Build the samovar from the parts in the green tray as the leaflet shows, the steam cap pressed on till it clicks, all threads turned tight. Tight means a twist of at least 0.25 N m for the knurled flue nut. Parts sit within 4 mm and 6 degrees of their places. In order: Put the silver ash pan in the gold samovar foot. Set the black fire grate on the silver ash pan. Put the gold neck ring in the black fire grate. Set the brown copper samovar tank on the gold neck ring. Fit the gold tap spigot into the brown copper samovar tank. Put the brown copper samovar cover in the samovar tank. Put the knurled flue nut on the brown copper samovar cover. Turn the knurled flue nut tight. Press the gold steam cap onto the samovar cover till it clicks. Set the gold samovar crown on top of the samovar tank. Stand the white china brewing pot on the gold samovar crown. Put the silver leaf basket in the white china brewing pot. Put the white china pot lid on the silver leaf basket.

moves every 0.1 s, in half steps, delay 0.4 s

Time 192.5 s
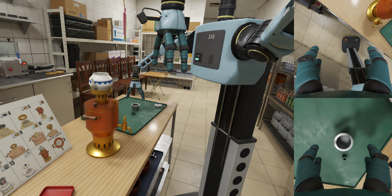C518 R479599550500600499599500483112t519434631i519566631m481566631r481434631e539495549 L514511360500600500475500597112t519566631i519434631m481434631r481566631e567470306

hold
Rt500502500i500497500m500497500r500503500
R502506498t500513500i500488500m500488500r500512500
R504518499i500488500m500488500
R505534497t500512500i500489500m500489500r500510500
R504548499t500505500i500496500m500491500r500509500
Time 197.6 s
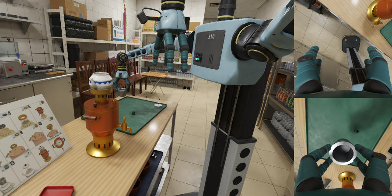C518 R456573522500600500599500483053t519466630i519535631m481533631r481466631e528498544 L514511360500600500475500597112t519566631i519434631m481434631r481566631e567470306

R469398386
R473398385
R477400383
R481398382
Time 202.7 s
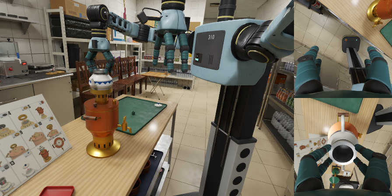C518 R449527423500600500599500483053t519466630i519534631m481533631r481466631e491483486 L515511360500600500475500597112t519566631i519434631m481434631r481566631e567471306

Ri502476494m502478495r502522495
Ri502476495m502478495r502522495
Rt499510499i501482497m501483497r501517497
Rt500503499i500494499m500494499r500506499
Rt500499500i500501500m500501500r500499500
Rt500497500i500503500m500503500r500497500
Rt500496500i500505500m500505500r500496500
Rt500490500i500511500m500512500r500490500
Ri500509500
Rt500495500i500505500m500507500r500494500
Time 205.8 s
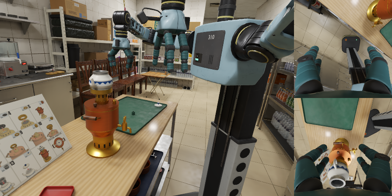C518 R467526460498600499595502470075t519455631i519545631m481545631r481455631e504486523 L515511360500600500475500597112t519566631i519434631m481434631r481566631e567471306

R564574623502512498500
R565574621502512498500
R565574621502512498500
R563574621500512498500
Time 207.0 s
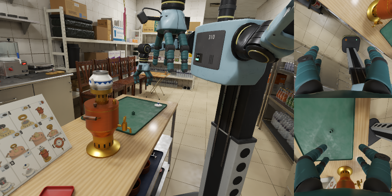C518 R495561517500600499587500451075t519455631i519545631m481545631r481455631e560492551 L515511360500600500475500597112t519566631i519434631m481434631r481566631e567470306

R564572623502514500500e544500488
R565574621502512500500e534502491
R563576621502514500500e519510495
R561578618502512500500e510514498
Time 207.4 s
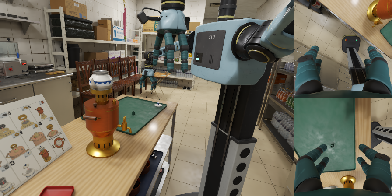C518 R504572535500600499584500446075t519455631i519545631m481545631r481455631e573490550 L515511360500600500475500597112t519566631i519434631m481434631r481566631e567470306

R560584614502512500500e498520502
R556584610502512500500e487528504 Le500502500
R550580597502510500500e483530504
R542570583502510500500
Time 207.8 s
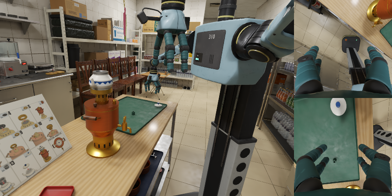C518 R513584554500600499580500440075t519455631i519545631m481545631r481455631e579490548 L515511360500600500475500597112t519566631i519434631m481434631r481566631e567470306

R533556564
R523542548
R514524528
R508512513502502500500
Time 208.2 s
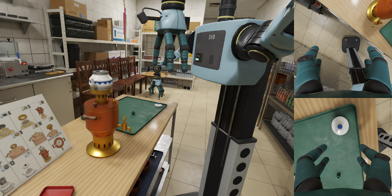C518 R522597570500600499576499436075t519455631i519545631m481545631r481455631e578494549 L515511360500600500475500597112t519566631i519434631m481434631r481566631e567471307

hold
hold
hold
hold
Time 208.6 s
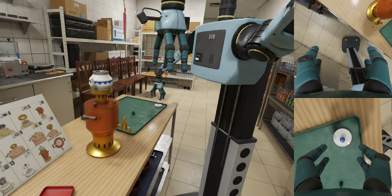C518 R525604578500600499575500434075t519455631i519545631m481545631r481455631e575498549 L515511360500600500475500597112t519566631i519434631m481434631r481566631e567470306

hold
R501498496
R501498494
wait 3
R502508500t500505500i500496500m500496500r500504500
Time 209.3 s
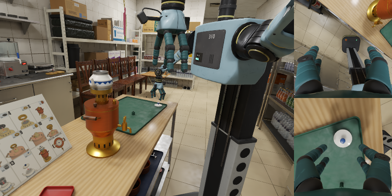C518 R526604578500600500575500433075t519455631i519545631m481545631r481455631e574498549 L515511360500600500475500597112t519566631i519434631m481434631r481566631e567470306

R502518500t500513500i500487500m500487500r500512500
R500528502t500513500r500512500
R500532502t500512500i500488500m500488500r500512500
R500534502i500489500m500489500r500512500
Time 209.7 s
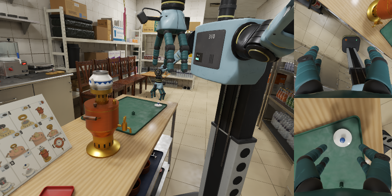C518 R525604578500600500575500433074t519455631i519545631m481545631r481455631e575498549 L515511360500600500475500597112t519566631i519434631m481434631r481566631e567470306

R500534500t500508499i500488498m500488498r500512498
R498528502500498502500t500504500i500496500m500496500r500504500e434478510
R500534500500500500500t500508498i500488497m500488497r500512497e387460511
R504536499t500518495i500474491m500474491r500527491e384464507
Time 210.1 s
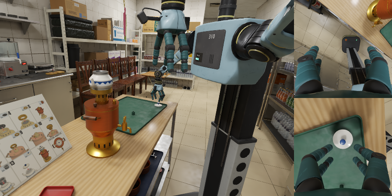C518 R525609578500600500575500433047t519469631i519532631m481532631r481467631e572499550 L515511360500600500475500597112t519566631i519434631m481434631r481566631e567470306

R507536497502502498500t500504500i500493499m500493499r500507499e407486500
Rt500494503i500509503m500509503r500491503
Rt500488504i500519506
Ri500522507
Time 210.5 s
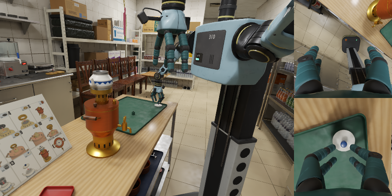C518 R525614578499600499575500434027t519477629i519521629m481521630r481479630e564498551 L515511360500600500475500597112t519566631i519434631m481434631r481566631e567470307

Ri500510502
Ri500501500r500498500
Rt500500499
hold
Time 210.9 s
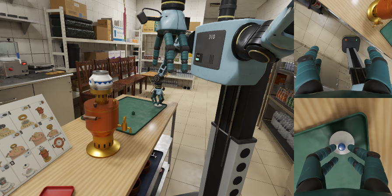C518 R525617578500600500575500433030t519476631i519522630m481522631r481478631e553496551 L515511360500600500475500597112t519566631i519434631m481434631r481566631e567470306

hold
hold
hold
R502498498
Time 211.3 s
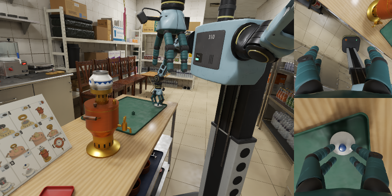C518 R525618578500600500575500433037t519474631i519527631m481525631r481475631e552496551 L514511360500600500475500597112t519566631i519434631m481434631r481566631e567470307

hold
hold
hold
Rt500504501i500495500m500495500r500505500
hold
